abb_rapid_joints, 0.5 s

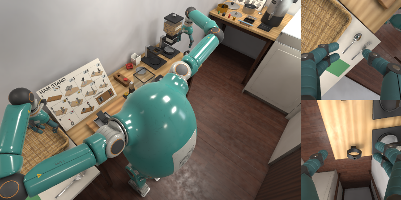R joints 121 116 -118 74 104 -86 -19, 308 -696 242, 1 -3 -100, 100 -7 1, 90, tips 0 -54 146, 12 53 147, -12 53 147. L joints -8 104 42 123 -66 100 -102, 294 383 303, 1 0 -100, -79 -61 0, 44, tips 0 31 146, 12 -30 147, -12 -30 147. Torso joints 469. Base. Camera -301 387 1059, 40 -47 -79, -73 -68 4
T_ROB_R: MoveAbsJ [120.8,116.1,-118.2,73.6,104.2,-85.9,-18.9], vmax, fine, tool0;
T_ROB_R: g_MoveTo 90.5;
T_ROB_R: Set_thumb [0.0,-54.4,145.5];
T_ROB_R: Set_index [11.5,53.3,146.9];
T_ROB_R: Set_middle [-11.5,53.0,146.7];
T_ROB_L: MoveAbsJ [-8.2,103.6,42.5,123.3,-66.2,100.0,-102.0], vmax, fine, tool0;
T_ROB_L: g_MoveTo 44.1;
T_ROB_L: Set_thumb [0.0,31.1,145.6];
T_ROB_L: Set_index [11.5,-30.2,146.5];
T_ROB_L: Set_middle [-11.5,-30.1,146.7];
Set_torso [469.1];
Set_base [0.0,0.0,0.0];

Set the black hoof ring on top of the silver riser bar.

T_ROB_R: MoveAbsJ [116.9,113.2,-117.6,66.4,109.3,-85.5,-19.7], vmax, fine, tool0;
T_ROB_R: g_MoveTo 90.6;
T_ROB_R: Set_thumb [0.0,-54.6,145.5];
T_ROB_R: Set_index [11.5,53.6,146.9];
T_ROB_R: Set_middle [-11.5,52.8,146.6];
T_ROB_L: MoveAbsJ [-8.1,103.6,42.7,123.3,-66.2,100.2,-102.0], vmax, fine, tool0;
T_ROB_L: g_MoveTo 43.9;
T_ROB_L: Set_thumb [0.0,31.0,145.7];
T_ROB_L: Set_index [11.5,-30.4,146.5];
T_ROB_L: Set_middle [-11.5,-30.0,147.0];
Set_base [0.0,0.1,0.0];
